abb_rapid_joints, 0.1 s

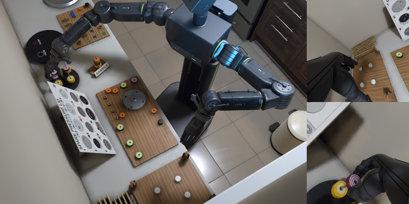R joints 74 64 -83 61 81 -44 11, 610 -525 129, 0 0 -100, 98 -19 0, 28, tips 13 18 104, 20 59 105, 6 59 105, -9 36 47, -19 35 42. L joints 138 70 -125 123 79 -67 54, 482 278 316, 0 0 -100, -100 0 0, 81, tips 13 10 103, 18 -89 104, 3 -90 105, -11 -90 102, -24 -88 86. Torso joints 737. Base. Camera 969 443 1515, -37 -28 -88, -63 77 2
T_ROB_R: MoveAbsJ [73.9,64.1,-82.6,61.2,80.6,-43.6,11.2], vmax, fine, tool0;
T_ROB_R: g_MoveTo 28.1;
T_ROB_R: Set_thumb [12.8,18.2,104.4];
T_ROB_R: Set_index [20.0,58.7,105.0];
T_ROB_R: Set_middle [5.6,59.0,105.4];
T_ROB_R: Set_ring [-8.8,35.8,46.6];
T_ROB_R: Set_little [-18.5,34.8,42.4];
T_ROB_L: MoveAbsJ [138.0,69.7,-125.5,122.9,79.0,-67.0,54.3], vmax, fine, tool0;
T_ROB_L: g_MoveTo 80.6;
T_ROB_L: Set_thumb [12.6,10.3,103.3];
T_ROB_L: Set_index [17.7,-89.1,104.2];
T_ROB_L: Set_middle [3.3,-89.6,105.2];
T_ROB_L: Set_ring [-10.5,-90.1,102.1];
T_ROB_L: Set_little [-23.7,-87.9,85.7];
Set_torso [737.2];
Set_base [0.0,0.0,0.0];

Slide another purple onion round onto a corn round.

T_ROB_R: MoveAbsJ [68.6,61.5,-82.7,57.2,81.6,-37.8,9.9], vmax, fine, tool0;
T_ROB_R: g_MoveTo 13.1;
T_ROB_R: Set_thumb [13.0,29.7,102.1];
T_ROB_R: Set_index [19.1,54.0,104.0];
T_ROB_R: Set_middle [5.0,53.1,102.9];
T_ROB_R: Set_ring [-9.0,36.0,46.4];
T_ROB_R: Set_little [-18.1,34.8,42.8];
Set_base [0.1,0.1,0.0];
